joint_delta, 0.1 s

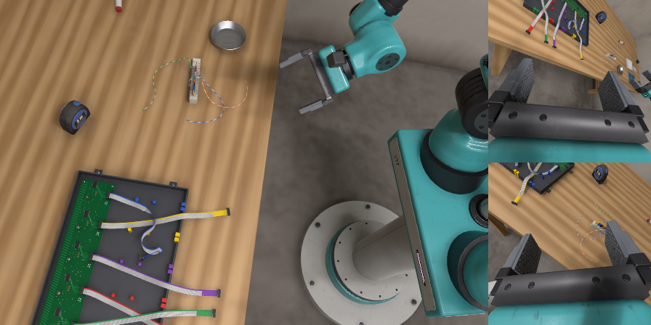R joints 17 9 143 151 36 -36, 480 -241 220, 88 20 -44, 40 -81 43, 94. L joints 21 0 127 81 34 88, 460 312 271, 77 -47 -44, -22 -83 52, 94. Camera 712 246 1010, -13 -37 -92, -99 8 10

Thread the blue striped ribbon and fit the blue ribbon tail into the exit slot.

R493504494502492511500
